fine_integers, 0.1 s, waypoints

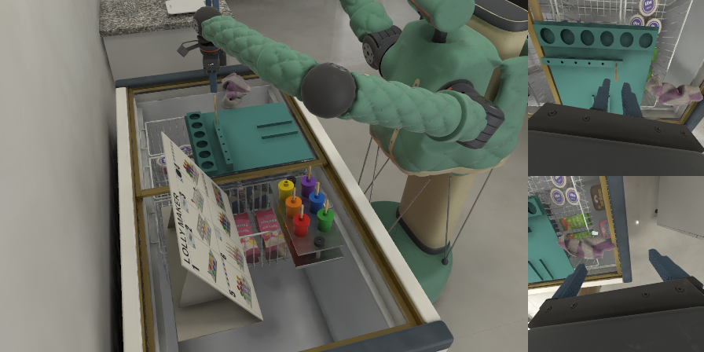R 631 -555 273, 0 0 -100, 0 -100 0, 110. L 723 -190 177, 0 0 -100, -25 -97 0, 22. Base. Camera 967 1026 906, -24 -70 -67, -95 32 0
63123,-55476,27343,-31402,-11,26,11000,72335,-19000,17721,-31162,3955,-12,2194,0,0,0

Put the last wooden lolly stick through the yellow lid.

63197,-55550,27252,-31406,-8,16,11000,72372,-19066,14011,-31194,3962,28,2194,-4,-59,2
